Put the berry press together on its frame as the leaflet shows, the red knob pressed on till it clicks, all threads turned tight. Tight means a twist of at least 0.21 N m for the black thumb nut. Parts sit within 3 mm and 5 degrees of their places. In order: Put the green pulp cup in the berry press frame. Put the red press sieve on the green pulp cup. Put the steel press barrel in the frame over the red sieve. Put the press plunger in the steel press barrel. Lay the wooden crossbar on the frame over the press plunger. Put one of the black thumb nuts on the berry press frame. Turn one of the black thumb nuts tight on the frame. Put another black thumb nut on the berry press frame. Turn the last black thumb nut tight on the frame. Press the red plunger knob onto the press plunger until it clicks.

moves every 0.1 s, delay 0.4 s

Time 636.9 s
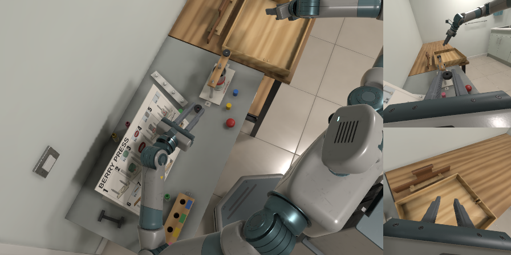C569 R584817505471577557590500544041e686752450 L506804389554529579582500443029e470818258

L517510542
L512510530
L507510519
L504506509
hold
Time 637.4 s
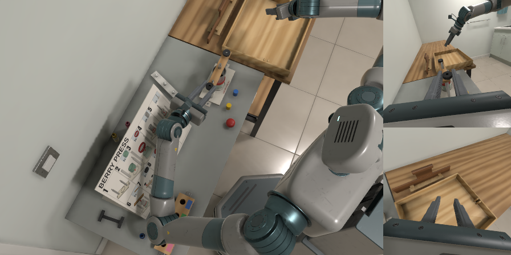C569 R584817505471577557590500544041e686752450 L517809414554529579582499443029e476824283

hold
hold
L500500499
L499502499
L499504498
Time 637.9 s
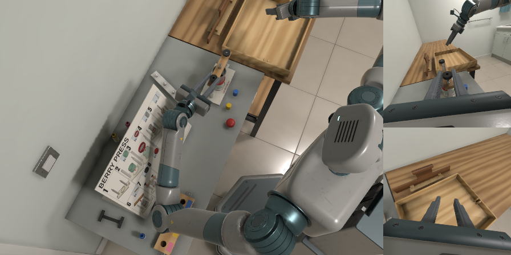C569 R584817505471577557590500544041e686752450 L521813423554529579583500444029e479825290

L500505498
L500506498
L500507499
L500506499
L500504499
L500502499
